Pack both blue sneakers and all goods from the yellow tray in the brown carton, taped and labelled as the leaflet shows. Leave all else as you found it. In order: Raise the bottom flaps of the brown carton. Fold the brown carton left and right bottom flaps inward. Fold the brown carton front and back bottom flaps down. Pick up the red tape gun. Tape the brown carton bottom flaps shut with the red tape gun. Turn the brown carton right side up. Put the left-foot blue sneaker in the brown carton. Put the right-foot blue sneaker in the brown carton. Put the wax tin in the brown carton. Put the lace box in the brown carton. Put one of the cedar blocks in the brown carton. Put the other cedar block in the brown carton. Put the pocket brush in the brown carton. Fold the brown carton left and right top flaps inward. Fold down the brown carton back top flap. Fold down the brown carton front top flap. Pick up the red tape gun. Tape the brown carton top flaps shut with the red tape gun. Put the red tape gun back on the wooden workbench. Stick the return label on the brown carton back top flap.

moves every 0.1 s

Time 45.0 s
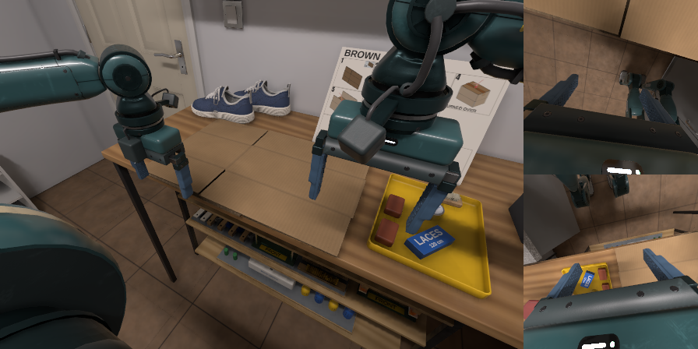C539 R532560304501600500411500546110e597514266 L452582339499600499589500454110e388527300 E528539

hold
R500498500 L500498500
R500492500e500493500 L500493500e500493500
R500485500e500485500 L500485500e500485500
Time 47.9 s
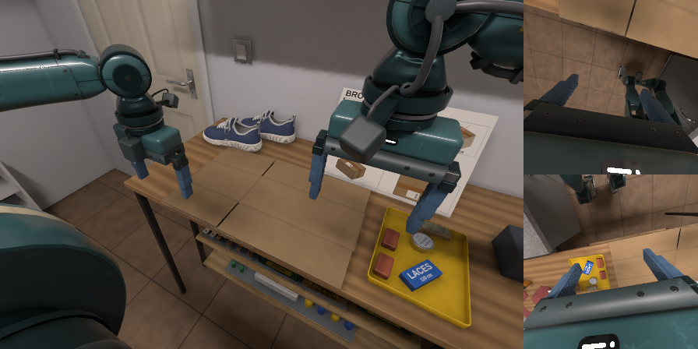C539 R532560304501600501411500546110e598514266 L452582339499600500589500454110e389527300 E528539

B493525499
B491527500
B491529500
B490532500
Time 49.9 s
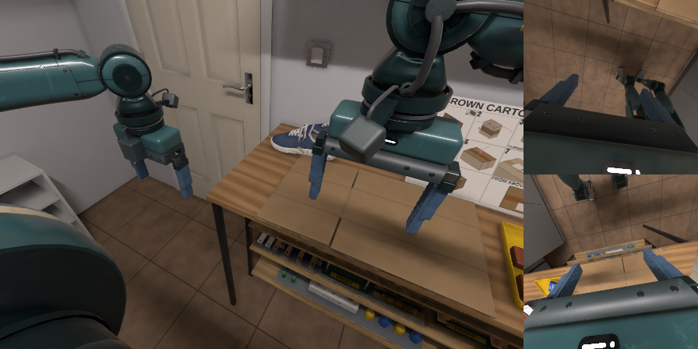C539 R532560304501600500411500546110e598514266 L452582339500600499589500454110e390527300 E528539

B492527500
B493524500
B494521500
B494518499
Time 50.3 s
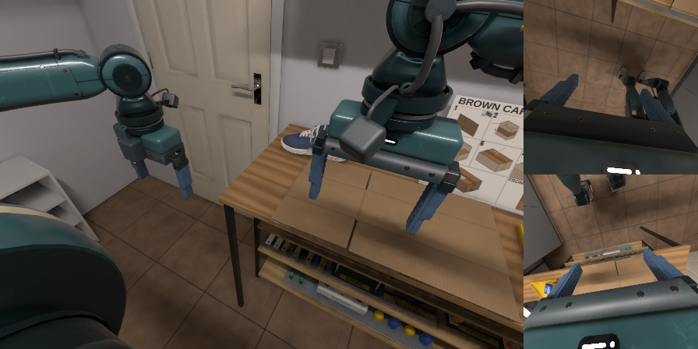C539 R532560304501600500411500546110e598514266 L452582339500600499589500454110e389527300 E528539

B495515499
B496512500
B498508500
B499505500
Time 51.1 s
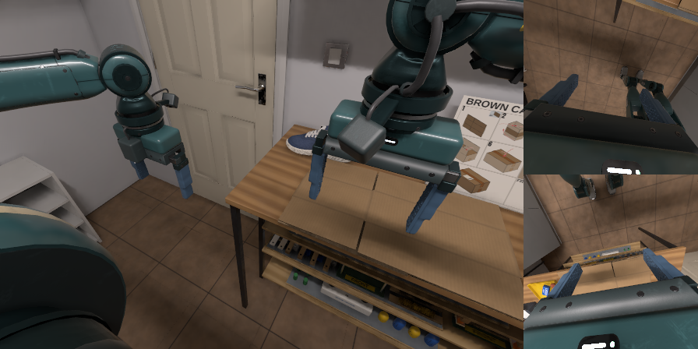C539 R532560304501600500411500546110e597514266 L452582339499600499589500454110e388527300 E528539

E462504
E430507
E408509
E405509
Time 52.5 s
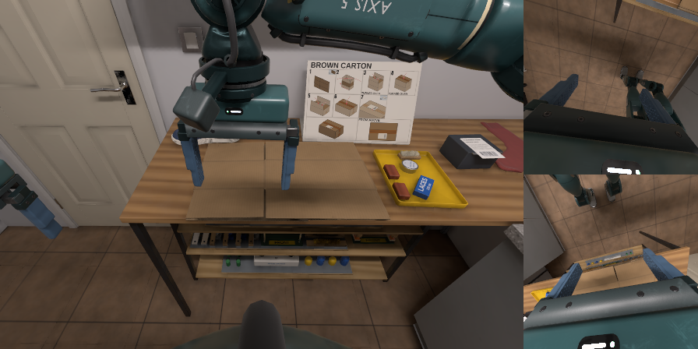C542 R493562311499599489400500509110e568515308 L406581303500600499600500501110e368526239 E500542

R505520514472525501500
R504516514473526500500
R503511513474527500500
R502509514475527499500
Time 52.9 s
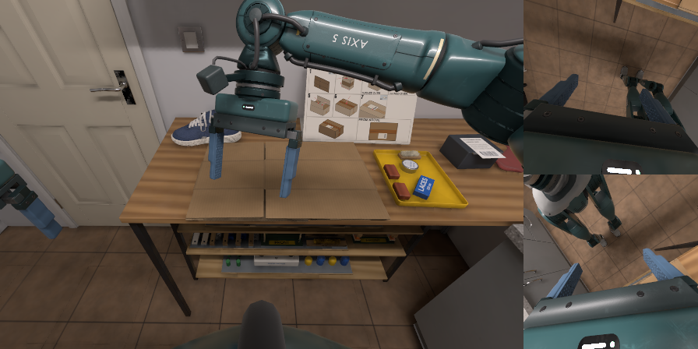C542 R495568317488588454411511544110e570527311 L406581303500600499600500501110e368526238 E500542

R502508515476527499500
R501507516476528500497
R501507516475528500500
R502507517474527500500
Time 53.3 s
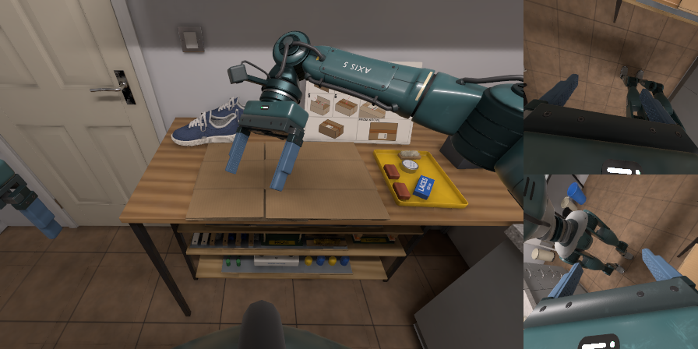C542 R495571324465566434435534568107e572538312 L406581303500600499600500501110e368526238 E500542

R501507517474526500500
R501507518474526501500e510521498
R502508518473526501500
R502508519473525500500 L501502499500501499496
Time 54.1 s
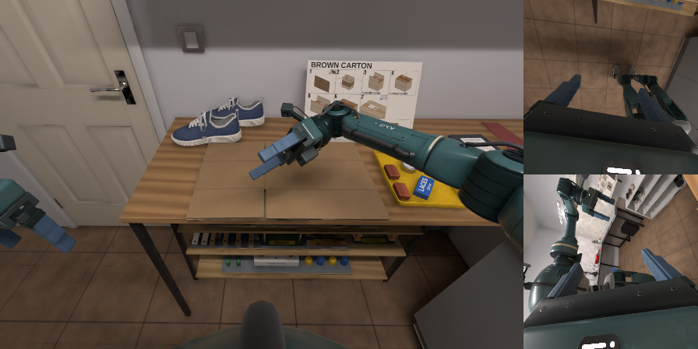C542 R496578339417515446484586548106e582557307 L414589302516599503597485483097e367530236 E500542

R503510520472523499500 L530519500507517487500
R503510521472524499500 L532516502508517488495
R503511521471524499500 L534513505510516490500
R505511521471524499500e523509485 L536511508511516492495
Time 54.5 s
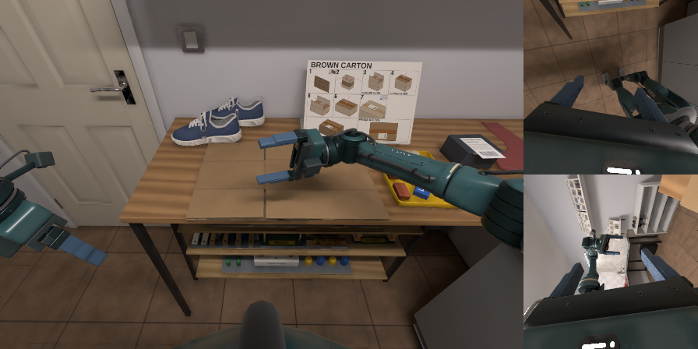C542 R497582348403499475497599510104e591565302 L428596303533594509586474457087e367534236 E500542

R505512521472524499500e522506486 L538509511511515494500
R505512521472524499500 L538508513511514495496
R505513522472525499500 L538507515512512499500
R507513522473525500500 L538506516512510503496
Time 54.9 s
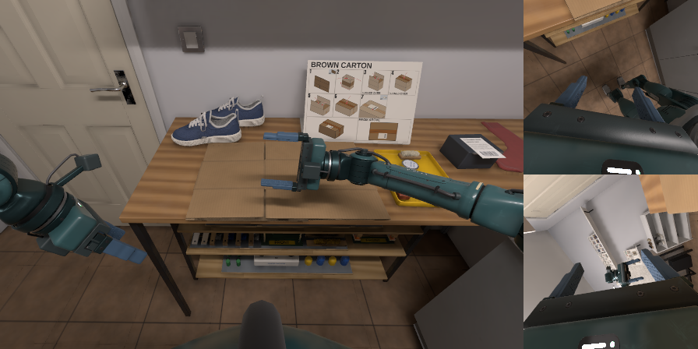C542 R499587357401499512495595470104e600567296 L444599309540590518575480437078e369557245 E500542

R508515522473526500500 L538506517513508506500
R508515523473526500500 L537507517513507507496
R509515523474526501500 L537508517514506509500
R509516522475527502497 L537509516515506511496
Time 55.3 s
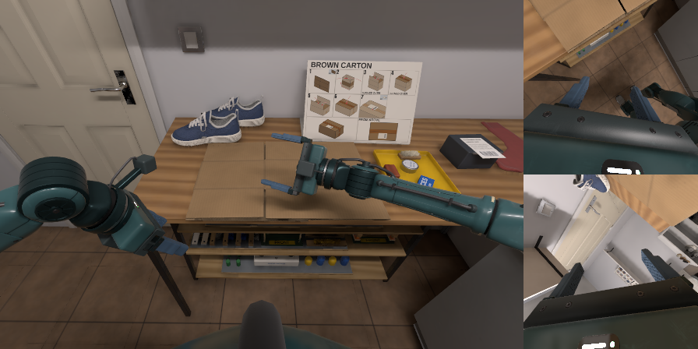C542 R503594367412510547476577441103e605569291 L460602316532589532568502427070e380576261 E500542

R510518522474527502500 L536509515516505513500
R511518521474527502500 L535509514517505514496
R511518521475527503500 L534509513518505514500
R511519519475527504500 L533509512518505513496
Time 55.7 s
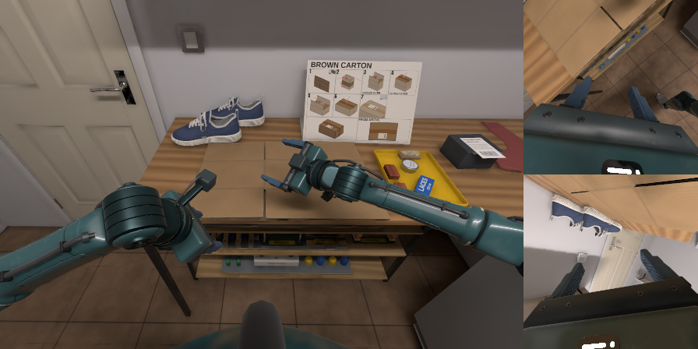C542 R507601376436530571447550431101e602575290 L475606322517584552559534426062e396586275 E500542

R512520519475528504500 L532510510518506513500
R512520518475528504500 L531510508517507513496
R512520516475528504500 L528510506517508512500
R511519515476528504500 L526511503518509511496
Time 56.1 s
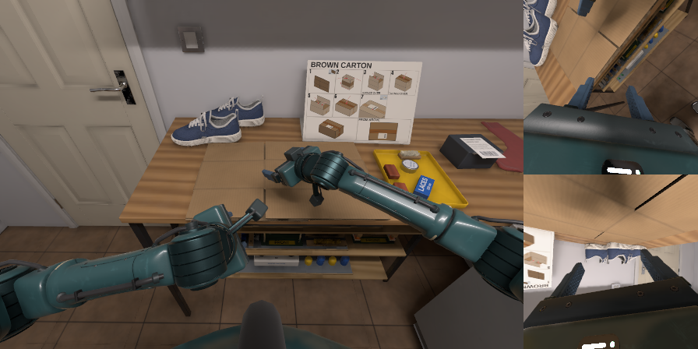C542 R512609383464554576419522446101e592581293 L488610325510570570542561433054e409591282 E500542

R510518513476528504500 L523511501518511509500
R510518511475528503500 L521510499517513508496
R509517508475528503500 L517510497516515507500
R507515505476528503500 L513509496515516506497
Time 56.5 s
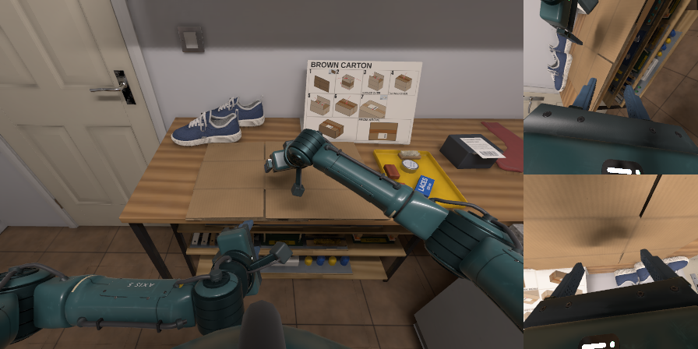C542 R516617388490579561402503479101e577580300 L497615324518552583522581445047e412593282 E500542

R505521502481523502500 L509509495514516505500
R503528501486516501500 L506508493514517504497e482492496
R502532501492509500500 L504506492515517504500e480490495
R501528501 L502505493515517504500
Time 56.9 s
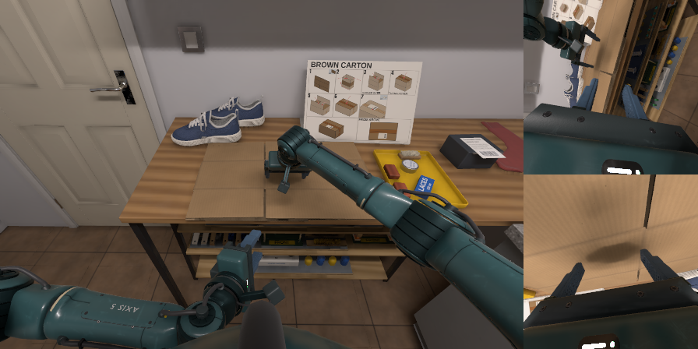C542 R517629388500589546400500500101e564578303 L499617321536535586504592461044e406590280 E500542

R501519499 L501504494509512502500
R500507499501500500500 L500502497503505501500
hold
hold
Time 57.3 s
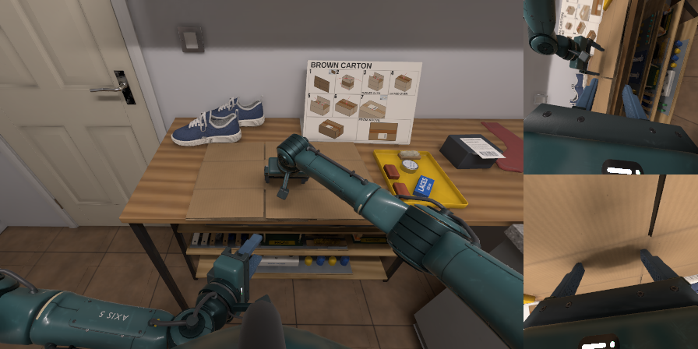C542 R517632388500588547400500500101e563580302 L499618320542531585500594466044e402589279 E500542

R500501501
R500502500
R500503500
R500505500
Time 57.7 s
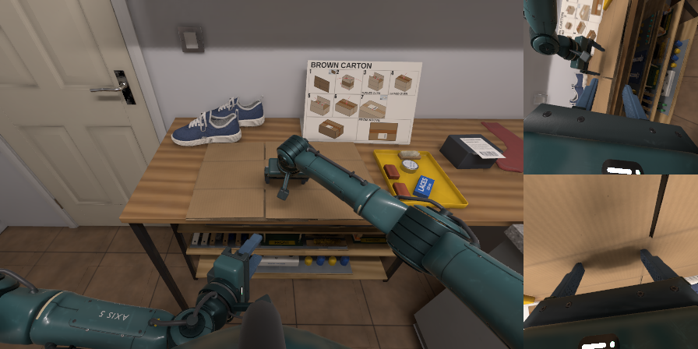C542 R517633388500588547400500500101e563580302 L499618320542531585500594466044e402589279 E500542

R500505500
R500506500500500501497
R500507500499500501497
hold
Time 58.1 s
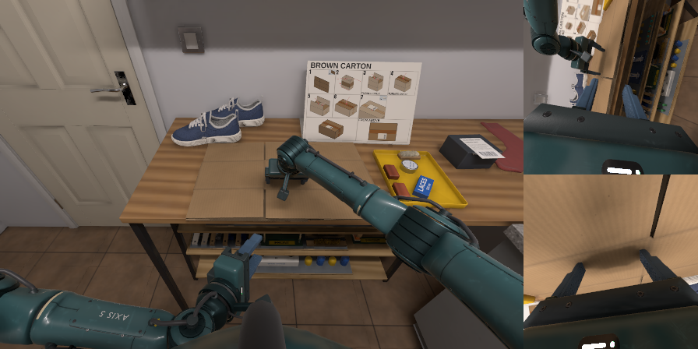C542 R517633389501588547400500500099e563580303 L499618321542531585500594466044e402589279 E500542

hold
hold
R499506500
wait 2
R499506496
R499506488
R499506479
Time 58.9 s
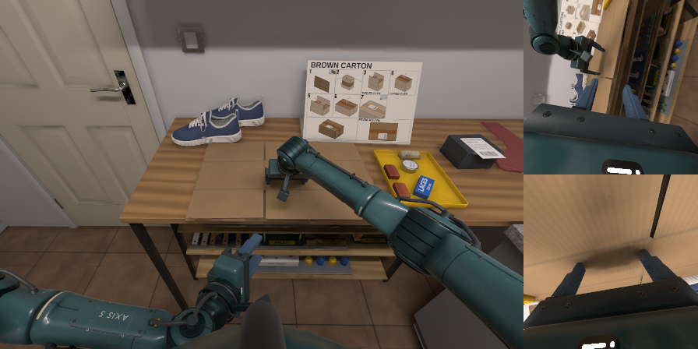C542 R517633387500588548400500500098e564581301 L499618320542531585500594466044e402589279 E500542

R500507474499500500500
R501506474
R501506475
R501507479
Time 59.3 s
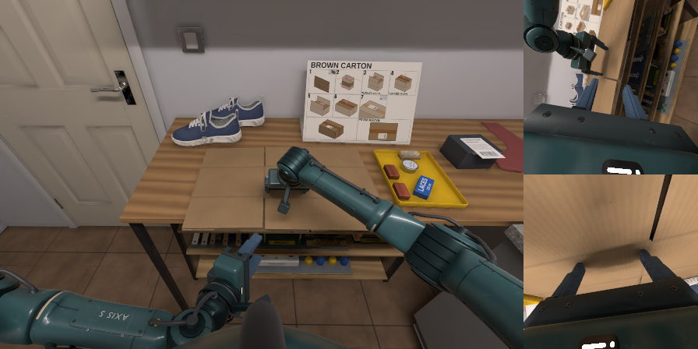C542 R517633377500587549400500500098e571586297 L499618320542531585500594466044e402589279 E500542

R501506487
hold
hold
R502487491500498498500
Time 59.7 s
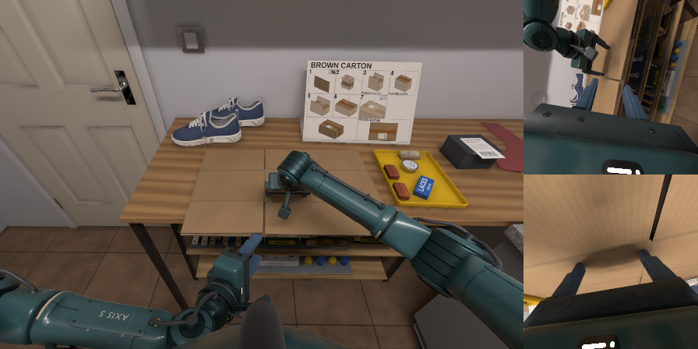C542 R517633374500587548400500500098e573587296 L499618320542531585500594466044e402589279 E500542

R504474482502495495490
R511474478509488490500 L501500500
R517486474515480484485
R519491471517475481500
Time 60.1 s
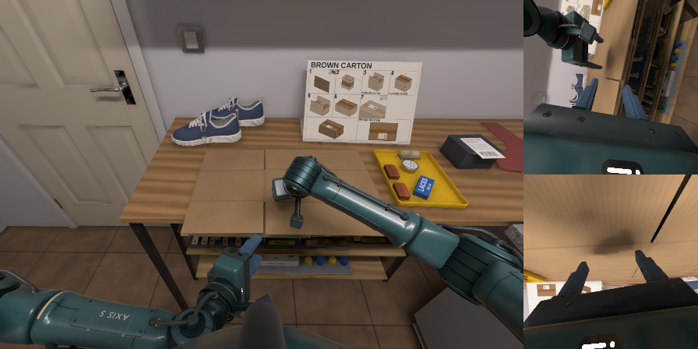C542 R522624365503580559403516484080e584587293 L500618320542531585500594466044e402589279 E500542

R517491470516474482488 L500500500
R516492471516474482500e542490480
R515494472517475481486e539488479
R515496472518477480500
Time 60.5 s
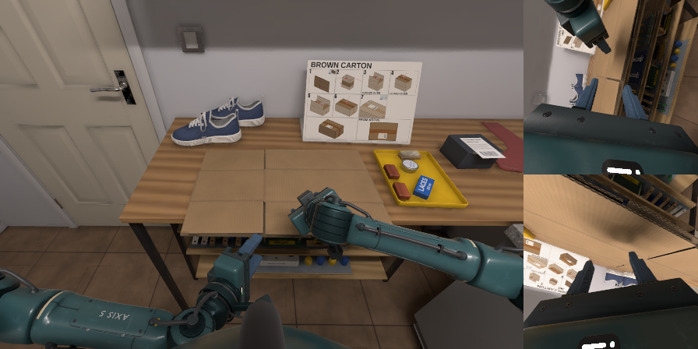C542 R529620353496563578423548458059e602583284 L499618320542531585500594466044e402589279 E500542

R515497472518478480488
R514499473518477481500
R512502474518475482492
R511505474518475482500
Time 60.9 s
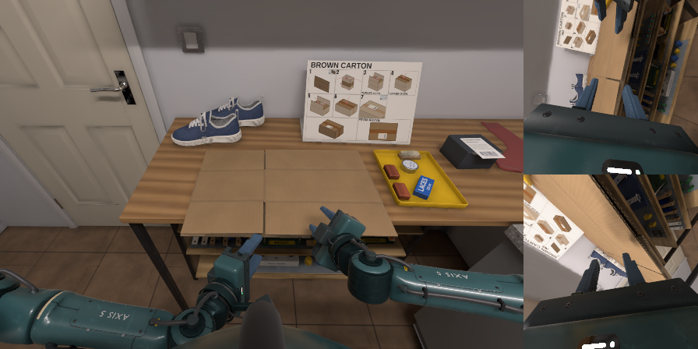C542 R535620341482542589456578454039e616579272 L499618320542531585500594466044e402589279 E500542

R512507475518475482494
R516508475518477481500e523481474
R519509475517480481500
R513505484511487487500
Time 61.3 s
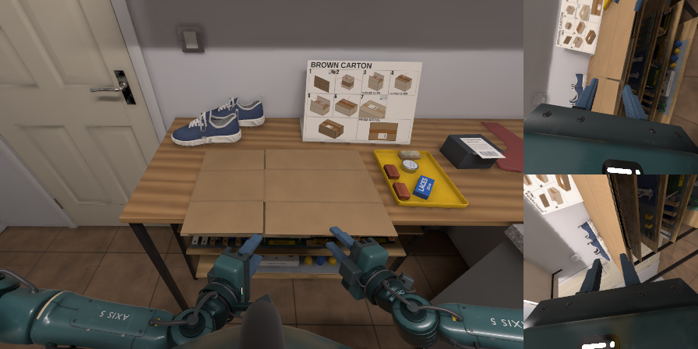C542 R541623330461527588494595469033e625571260 L499618320542531585500594466044e402589279 E500542

R505502494
hold
hold
hold
hold
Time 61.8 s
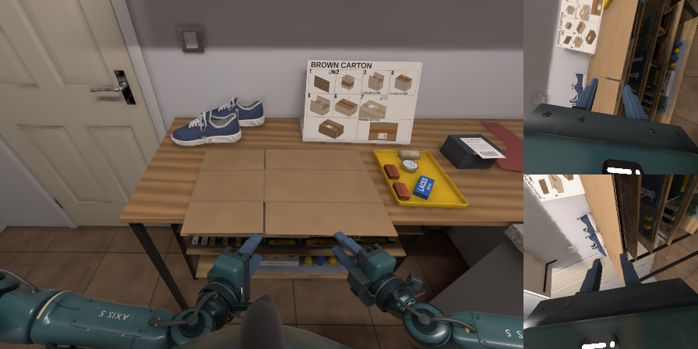C542 R543624329458525587500596472033e627570259 L499618320542531585500594466044e402589279 E500542

R498511507508500500500
R496523513515501500500
R494529515518501500500
R495525516517500499500
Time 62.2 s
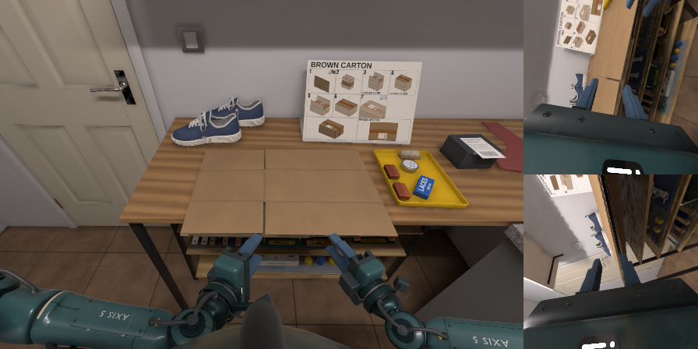C542 R541631333459509591499599489033e620580262 L499618320542531585500594466044e402589279 E500542

R497516519511500499500
R499508524505500500500
R500502526e490502514
R500500526
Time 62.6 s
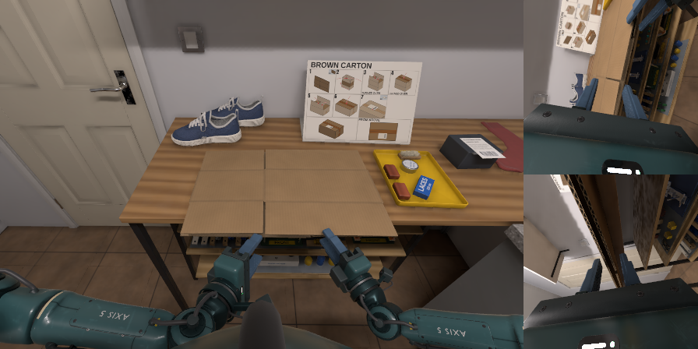C542 R540636342458499591499600501033e613586267 L499618320542531585500594466044e402589279 E500542

R501500526
R501500524
R501500515
hold
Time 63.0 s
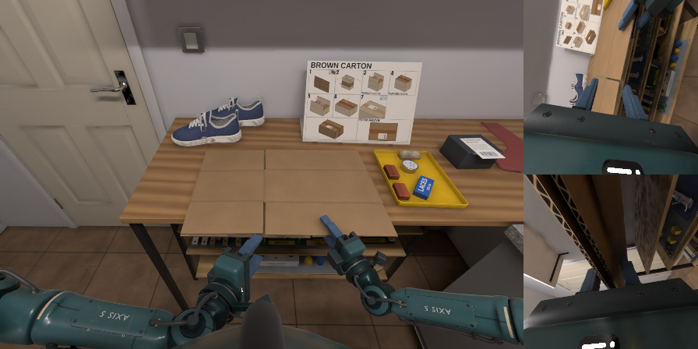C542 R540636352458499591500600500033e611586271 L499619320542531585500594466044e402589279 E500542

hold
R500500499500500500467
R500500500
hold
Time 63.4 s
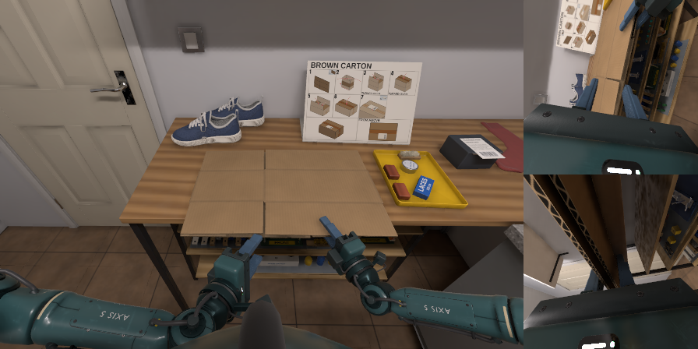C542 R540636352458500591500600500018e611586271 L499619320542531585500594466044e402589279 E500542

hold
hold
hold
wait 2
R500501500499500500500 L501500501500500500497
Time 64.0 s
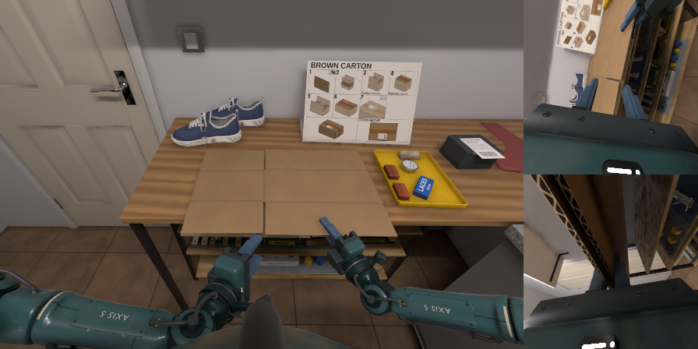C542 R540636352458499591500600501013e611586271 L499619320542531585500594466044e402589279 E500542

R499500500494500500500 L504502505501500500500
R498499500489500500500 L507503509501500500497
R498498500486500501500 L508505510501500500500
R497499500484500501500 L508505511501500500497
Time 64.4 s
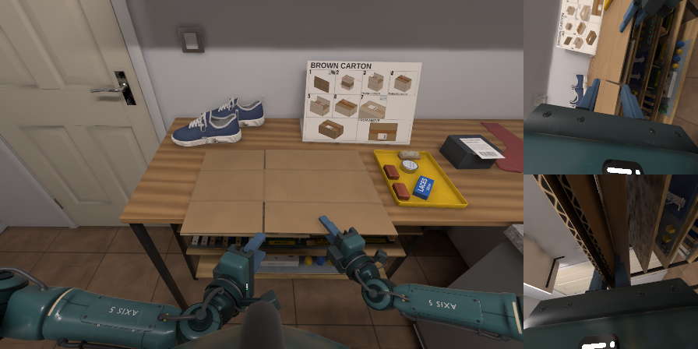C542 R539635352459508591500600491013e613584270 L502620323542530586500594467038e405590280 E500542

R497499500483499501500 L508505511501500500500
R497500500482499501500 L508504511501500500497
R496501499481498501500 L509504511501501500500
R496503498480498501500 L509505512501501500497
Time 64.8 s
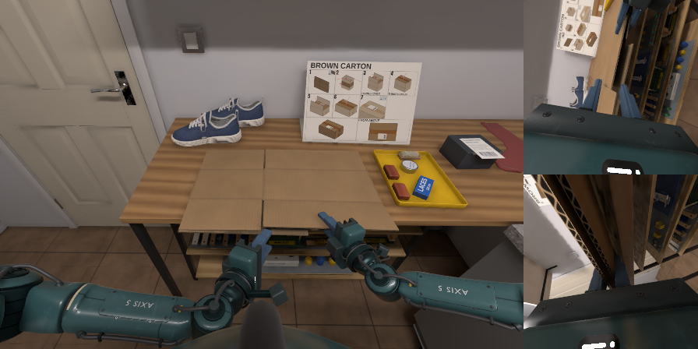C542 R539632353460522589499597475014e616579271 L505622328542528586500595469032e408591282 E500542

R496504497479498501500 L508505512501500500500
R496505497479498501500 L508505511501500500497
R497506497483498500500 L508504511
L508504510501500500500
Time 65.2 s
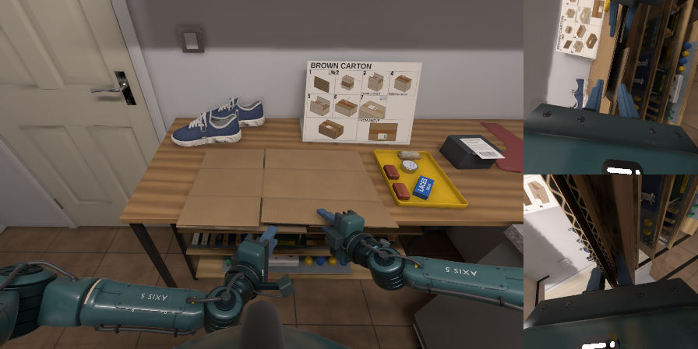C542 R538630353460535585498592461019e618574273 L509624333543527586500595470026e412592284 E500542

L505503506
hold
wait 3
L500501501
L500501502
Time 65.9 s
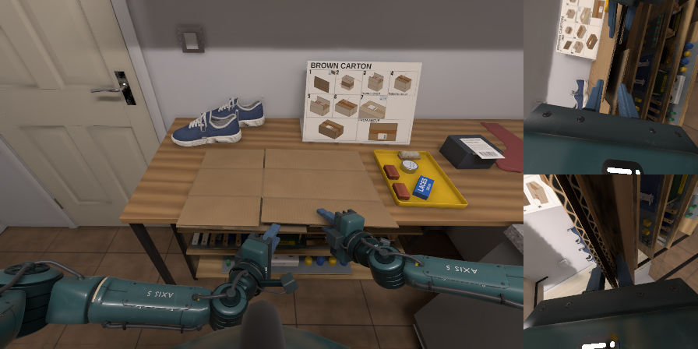C542 R538630353460536585499592461019e618574273 L510625334542527587500596471026e414592284 E500542

hold
hold
hold
L500501510503500500497e501498504
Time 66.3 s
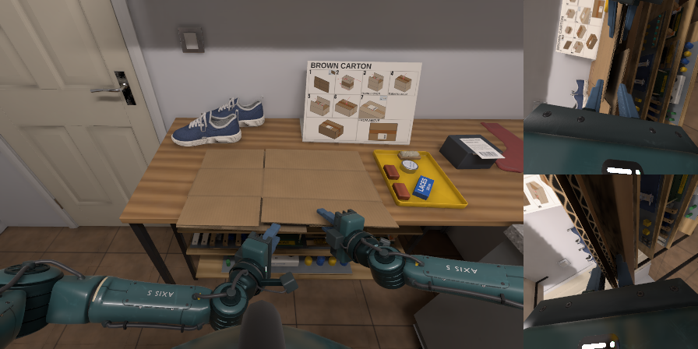C542 R538630353460536585499592461019e618574273 L510625335543526587500596471026e414592284 E500542

L500501519505500500500e503497506
L500502521504500500500e503497505
L500503518e503498504
L500504517e503498504
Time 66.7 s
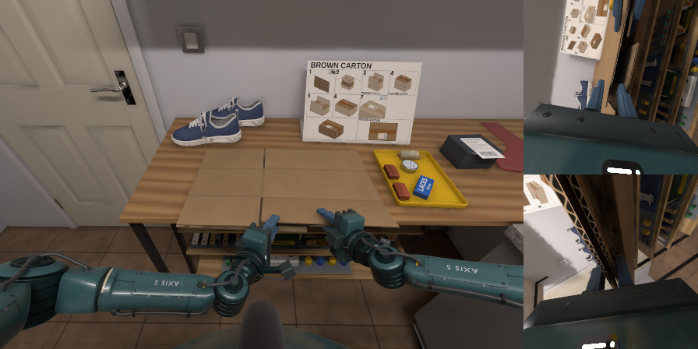C542 R538629353460536584499592461019e618574274 L510625343543522588500597476023e415591286 E500542

L500505517e504497504
L500505517
L500505516
L500503510
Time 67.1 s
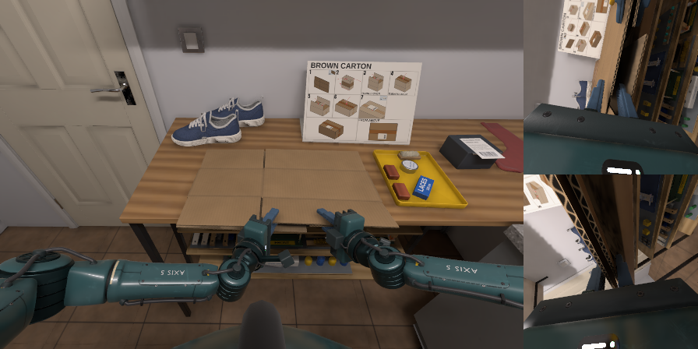C542 R538630353460536584499592460020e618574273 L510627350542522588500597476023e417590288 E500542

hold
hold
L500500500500500500477
hold
L500501501
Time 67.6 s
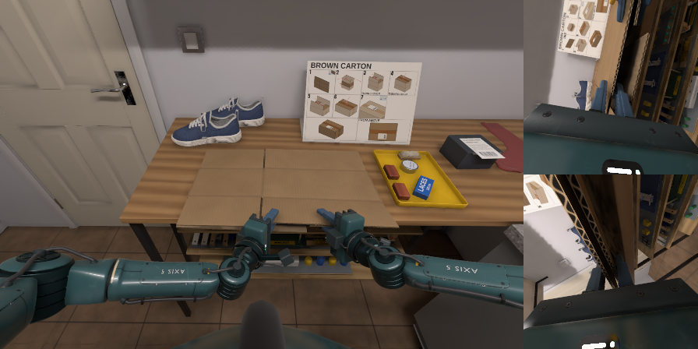C542 R538630353460536584499592460020e618574273 L510627350543522588500597476010e417590288 E500542

hold
hold
hold
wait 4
R499509498491498501517
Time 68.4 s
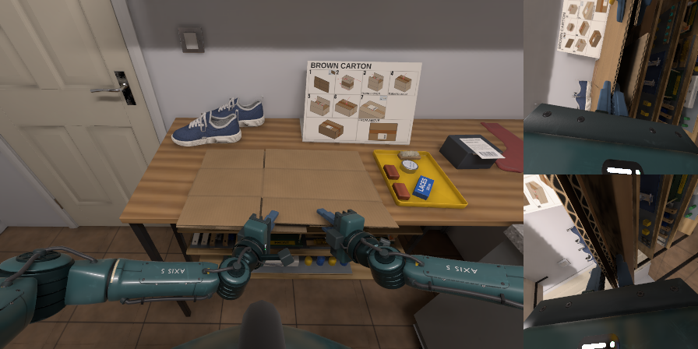C542 R538630353460536584499592460020e618574273 L510627350543522588499597476003e417590288 E500542

hold
hold
R500501500 L501499500499500499500
R500501499497499499497
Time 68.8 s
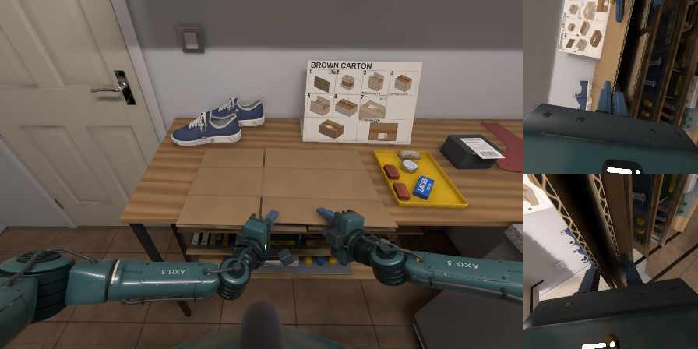C542 R538632352459541581499589454037e618572274 L510627350542521588499597477003e417590288 E500542

hold
R499499492499500500500
R499495480e507495494
R498493469e510494489
